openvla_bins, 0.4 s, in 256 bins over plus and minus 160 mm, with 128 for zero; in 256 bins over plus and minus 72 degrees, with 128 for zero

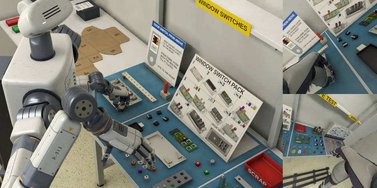R -37 168 1141, 0 78 63, 100 3 -4, 96, tips 15 -12 123, 21 106 124, 4 106 125, -13 107 122, -28 104 102. L -89 65 2094, 5 76 65, -85 37 -37, 10, tips 15 -29 124, 15 -65 125, 6 -44 74, -10 -40 66, -22 -39 60. Base. Camera 1392, 0 -78 -63

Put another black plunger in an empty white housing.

128 128 128 128 128 128 255 128 128 128 128 128 128 128 128 128 128 128 128 128 128 128 128 128 128 128 128 128 2 128 122 128 129 134 128 128 128 128 128 128 128 128 128 128 128 128 128
